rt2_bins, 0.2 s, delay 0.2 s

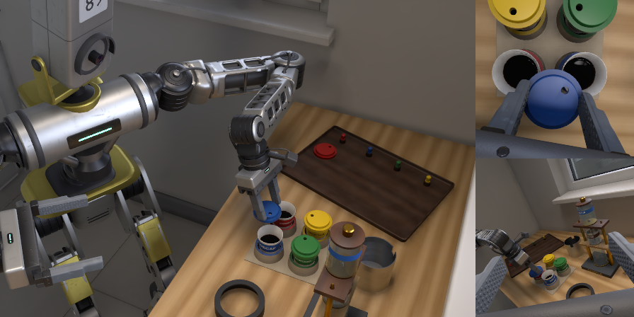R 434 -141 390, 23 97 -7, 96 -24 -14, 110. L 337 294 108, 28 11 -95, 34 -94 0, 52. Base. Camera 1036 -279 1025, -62 43 -65, 57 82 0

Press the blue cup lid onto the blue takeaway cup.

0 128 128 128 128 128 128 0 129 126 128 128 128 127 145 128 128 128
